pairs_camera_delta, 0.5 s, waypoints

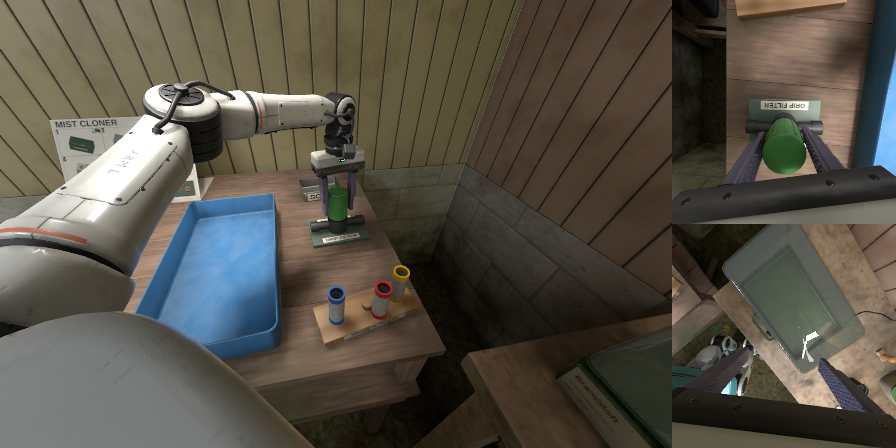R 466 165 11, 0 79 62, 82 36 -45, 128. L 6 -47 660, 0 79 62, -92 24 -31, 65. Base. Head 35 38. Camera 1320, 0 -79 -62

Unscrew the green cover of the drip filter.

R: position x=+0 y=+0 z=+0 | L: position x=+0 y=+0 z=+1 rotation rx=-0.1 ry=+50.1 rz=+39.3 | base forward=+0 left=+0 turn_left=+0.0
